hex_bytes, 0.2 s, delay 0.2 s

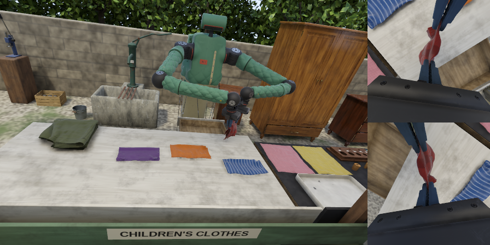R 387 594 1103, 17 97 20, 76 0 -65, 4. L 449 594 1173, -17 97 -20, -76 0 65, 3. Base. Camera 1565, 6 48 87, 99 -12 0

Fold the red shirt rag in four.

7F47868067997FC98CFFF80C7FA80578D80399BFFF800800800
